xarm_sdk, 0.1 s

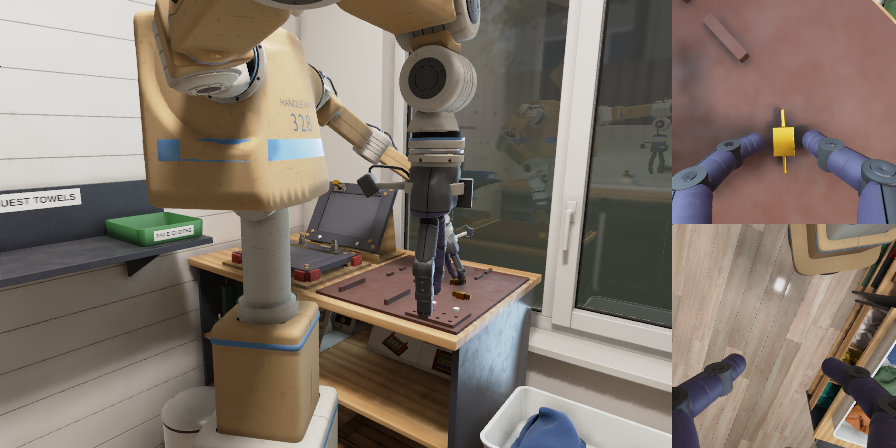R 323 -330 1132, 0 0 -100, 17 99 0, 61, tips 0 -39 146, 0 38 147. L 427 499 892, 32 12 -94, 34 -94 -1, 30, tips 0 23 146, 0 -23 147. Base. Camera 308 -832 1310, -18 96 -19, 98 19 0
right.set_servo_cartesian([323.2, -330.3, 1132.4, -179.9, 0.0, 170.3])
right.set_gripper_position(410)
right.move_thumb(0.0, -38.9, 146.3)
right.move_index(0.0, 38.5, 146.9)
left.set_servo_cartesian([426.9, 498.8, 891.6, -179.7, -19.8, 19.6])
left.set_gripper_position(201)
left.move_thumb(0.0, 23.2, 146.3)
left.move_index(0.0, -23.2, 146.6)
base.move(0.0, 0.0, 0.0)

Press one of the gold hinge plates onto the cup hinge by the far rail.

right.set_servo_cartesian([323.0, -330.3, 1132.5, -179.9, 0.0, 170.3])
right.set_gripper_position(409)
right.move_index(0.0, 38.8, 146.9)
left.set_servo_cartesian([427.2, 498.4, 887.5, -179.7, -19.9, 19.5])
left.set_gripper_position(202)
left.move_thumb(0.0, 23.4, 146.3)
